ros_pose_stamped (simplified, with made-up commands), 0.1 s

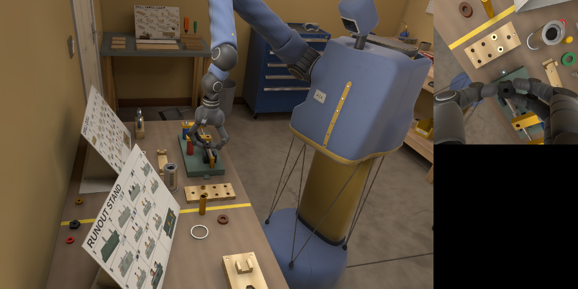R 693 -131 160, 1 1 -100, 58 -81 0, 24, tips 0 -25 158, 15 21 160, -15 21 161. Base. Camera 1328 717 845, -53 -66 -53, -81 58 8
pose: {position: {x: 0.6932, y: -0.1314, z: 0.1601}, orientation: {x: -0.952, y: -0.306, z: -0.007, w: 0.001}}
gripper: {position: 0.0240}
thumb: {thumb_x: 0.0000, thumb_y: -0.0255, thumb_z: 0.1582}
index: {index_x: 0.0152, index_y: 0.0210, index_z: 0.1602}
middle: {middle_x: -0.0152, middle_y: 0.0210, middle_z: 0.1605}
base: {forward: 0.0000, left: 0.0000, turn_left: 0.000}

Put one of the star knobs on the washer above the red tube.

pose: {position: {x: 0.6826, y: -0.1960, z: 0.1736}, orientation: {x: -0.938, y: -0.347, z: -0.002, w: -0.002}}
gripper: {position: 0.0095}
thumb: {thumb_x: 0.0000, thumb_y: -0.0205, thumb_z: 0.1562}
index: {index_x: 0.0152, index_y: 0.0178, index_z: 0.1588}
middle: {middle_x: -0.0152, middle_y: 0.0170, middle_z: 0.1588}
